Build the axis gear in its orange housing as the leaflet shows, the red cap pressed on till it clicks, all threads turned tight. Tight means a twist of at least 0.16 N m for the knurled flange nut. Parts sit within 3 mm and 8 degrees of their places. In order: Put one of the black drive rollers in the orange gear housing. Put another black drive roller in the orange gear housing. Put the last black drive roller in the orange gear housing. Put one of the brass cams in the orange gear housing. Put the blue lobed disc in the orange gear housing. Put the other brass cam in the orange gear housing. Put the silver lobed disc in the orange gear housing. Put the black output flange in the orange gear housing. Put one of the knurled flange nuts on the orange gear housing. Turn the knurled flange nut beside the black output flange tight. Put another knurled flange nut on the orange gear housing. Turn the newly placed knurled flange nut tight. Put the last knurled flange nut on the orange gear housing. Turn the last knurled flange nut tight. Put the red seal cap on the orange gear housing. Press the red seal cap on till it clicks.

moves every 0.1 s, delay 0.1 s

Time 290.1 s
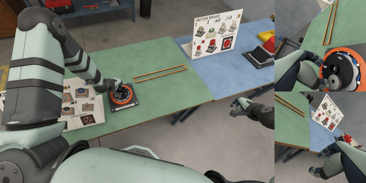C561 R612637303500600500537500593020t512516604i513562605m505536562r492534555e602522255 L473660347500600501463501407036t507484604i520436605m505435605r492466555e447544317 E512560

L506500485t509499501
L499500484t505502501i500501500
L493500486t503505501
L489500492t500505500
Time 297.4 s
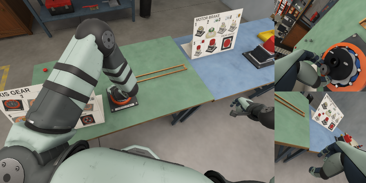C561 R612637303500600500537500593020t512516604i513562605m505536562r492534555e601522255 L469660337500600501568500427035t512485604i520437605m505437605r492466555e474549314 E512560

L499480499
L498476499
L498481499
hold
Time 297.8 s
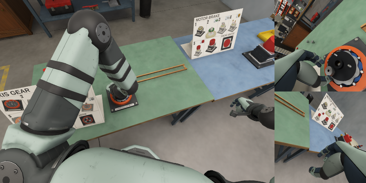C561 R612637303500600500537500593020t512516604i513562605m505536562r492534555e601522255 L469653337500600501568501427034t512484604i520438605m505437605r492466555e473542312 E512560

hold
hold
hold
L499499499
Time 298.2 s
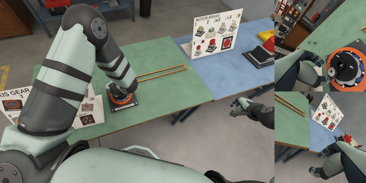C561 R612637303500600500537500593020t512516604i513562605m505536562r492534555e601522255 L469651337500600501568500427034t512484604i520438605m505437605r492466555e472540312 E512560

B502501500
B510506500
B522513499
B533519499
